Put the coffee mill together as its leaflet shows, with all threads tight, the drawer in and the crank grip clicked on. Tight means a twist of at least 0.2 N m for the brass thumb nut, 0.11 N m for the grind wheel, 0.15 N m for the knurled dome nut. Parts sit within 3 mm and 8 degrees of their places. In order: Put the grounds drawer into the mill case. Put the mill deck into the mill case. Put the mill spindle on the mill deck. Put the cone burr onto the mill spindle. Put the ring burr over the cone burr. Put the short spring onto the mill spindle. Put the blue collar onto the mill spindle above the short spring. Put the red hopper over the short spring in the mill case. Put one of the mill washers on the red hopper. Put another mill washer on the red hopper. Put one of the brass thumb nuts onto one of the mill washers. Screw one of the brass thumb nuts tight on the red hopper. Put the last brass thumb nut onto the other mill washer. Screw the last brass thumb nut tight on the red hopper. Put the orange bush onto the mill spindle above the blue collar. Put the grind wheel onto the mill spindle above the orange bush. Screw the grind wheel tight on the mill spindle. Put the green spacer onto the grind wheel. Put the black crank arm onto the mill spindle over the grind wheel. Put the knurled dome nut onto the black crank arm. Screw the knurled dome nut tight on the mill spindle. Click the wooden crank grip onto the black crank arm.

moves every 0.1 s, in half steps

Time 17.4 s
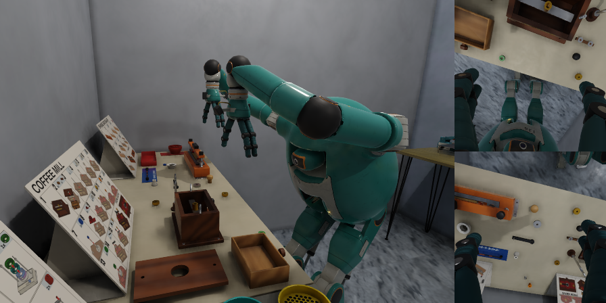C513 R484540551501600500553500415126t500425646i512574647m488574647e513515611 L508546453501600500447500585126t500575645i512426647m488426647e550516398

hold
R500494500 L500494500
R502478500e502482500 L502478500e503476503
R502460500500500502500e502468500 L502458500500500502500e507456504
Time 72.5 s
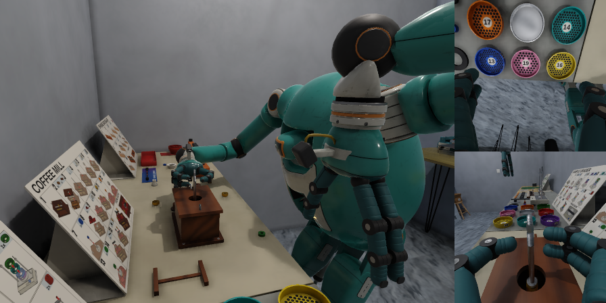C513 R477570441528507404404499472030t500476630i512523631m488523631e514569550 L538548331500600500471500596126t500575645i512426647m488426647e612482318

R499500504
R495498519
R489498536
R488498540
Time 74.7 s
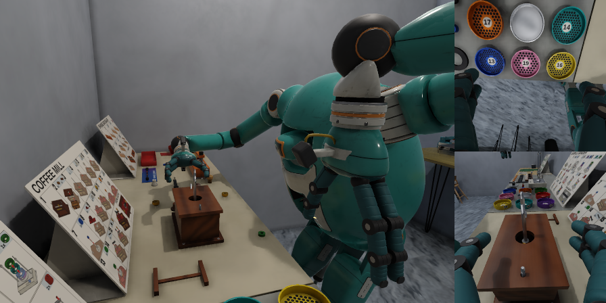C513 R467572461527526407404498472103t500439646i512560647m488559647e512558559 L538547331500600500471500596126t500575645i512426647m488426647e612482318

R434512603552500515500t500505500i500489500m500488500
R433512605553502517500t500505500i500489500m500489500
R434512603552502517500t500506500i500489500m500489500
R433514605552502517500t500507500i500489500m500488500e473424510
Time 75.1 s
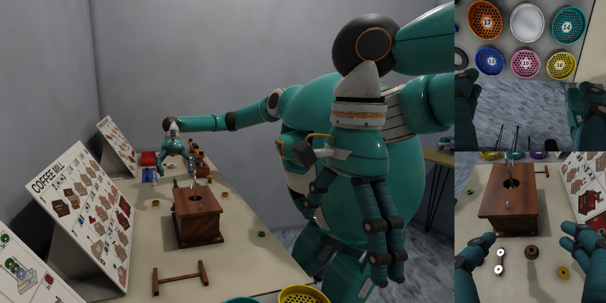C513 R453575484521562425404498472082t500446646i512546647m488545647e506540565 L538548331500600500471500596126t500575645i512426647m488426647e612482318

R433514605552502517500t500508500i500488500m500488500
R433514605553502517500t500509500i500488500m500488500
R434516603553502517500t500509500i500488500m500488500
R434516603553502517500t500509500i500488500m500488500
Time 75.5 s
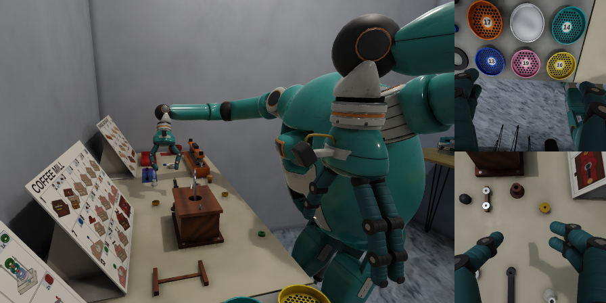C513 R438580508510588454404497472057t500457646i512532647m488531647e501528565 L538548331500600500471500596126t500575645i512426647m488426647e612482318

R434516603553502517500t500509500i500495500m500495500
R434518601553502517500t500512500i500494500m500495500
R441526591548502514500t500512500
R448538578542502512500t500502499i500498499
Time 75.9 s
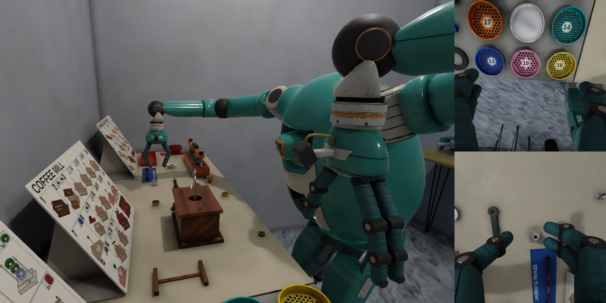C513 R424585530500599489404497472038t500470646i512525647m488525647e496525561 L538548331500600500471500596126t500575645i512426647m488426647e612482318

R465548549529500509500t500505499i500494499m500495499
R485550519t500505500i500499500m500499500
R498536501503500503500t500507499i500496499m500496499
Rt500503500i500502500m500502500
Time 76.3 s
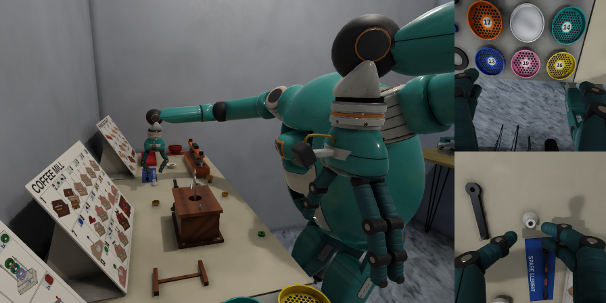C513 R421593535496600499404496472029t500475645i512522646m488522646e494528558 L538548331500600500471500596126t500575645i512426647m488426647e612482318

Rm500502500
R500502498
hold
hold
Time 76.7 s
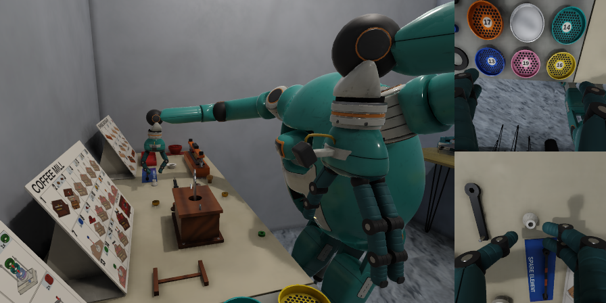C513 R421593535496600499404496472031t500475645i512524646m488524646e494528558 L538548331500600500471500596126t500575645i512426647m488426647e612482318

R500524498500498500500
R501548496
R500552498
R500540500
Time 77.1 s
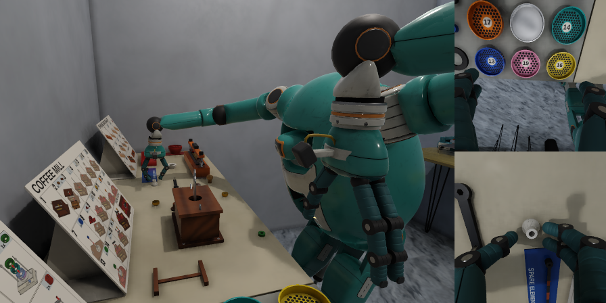C513 R421602534496600498404496471032t500475645i512524646m488524646e494532557 L538548331500600500471500596126t500575645i512426647m488426647e612482318

R500524500
Re498496500
hold
R500498500498500500500
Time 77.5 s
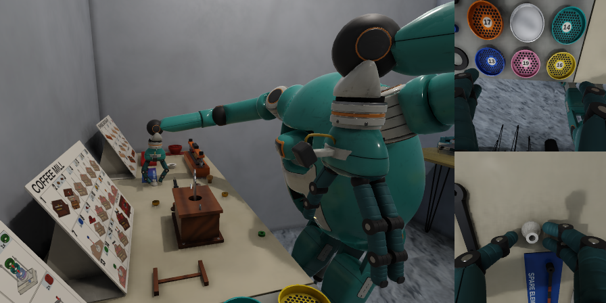C513 R421604534496600498405496471032t500475645i512524646m488524646e494532556 L538548331500600500471500596126t500575645i512426647m488426647e612482318

hold
hold
Rt500504500i500497500m500496500
Rt500505500i500496500
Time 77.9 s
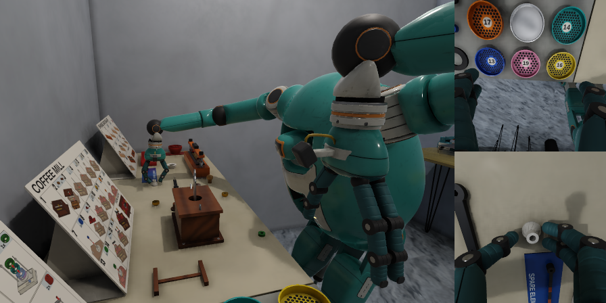C513 R421604534496600498404496471028t500477645i512523646m488522646e494532556 L538548331500600500471500596126t500575645i512426647m488426647e612482318

Rm500496500
Rt500505500i500496500m500496500
Rt500505500i500496500m500496500
Rt500505500i500496500m500496500
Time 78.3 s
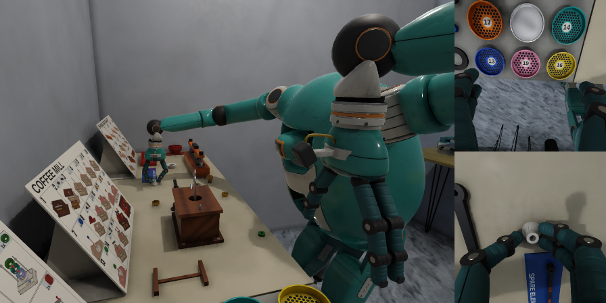C513 R421604535496600498404496471017t500483645i512518646m488517646e494532556 L538548331500600500471500596126t500575645i512426647m488426647e612482318

Rt500505500i500496500m500496500
Rt500505500i500496500m500496500
Rt500505500i500496500m500496500
Rt500505500i500496500m500495500
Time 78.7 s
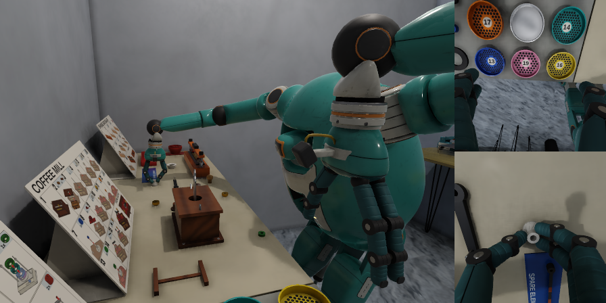C513 R421604535496600498404496471008t500488646i512513646m488514647e494532556 L538548331500600500471500596126t500575645i512426647m488426647e612482318

Rt500499500i500496500m500501500
Ri500496501m500501500
Rt500504499i500499500m500497499
Rt500509497i500498498m500494498
